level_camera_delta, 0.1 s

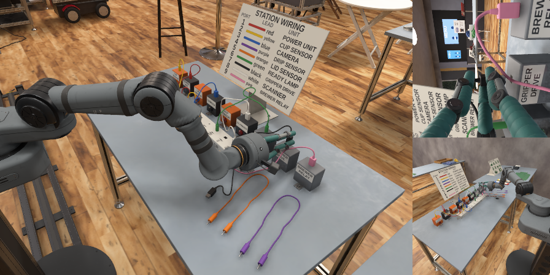R 264 568 719, 82 13 56, 30 73 -61, 20. Base. Camera 694, 0 62 78, 100 0 0

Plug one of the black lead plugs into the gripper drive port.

R500504501500500497480 B500500500
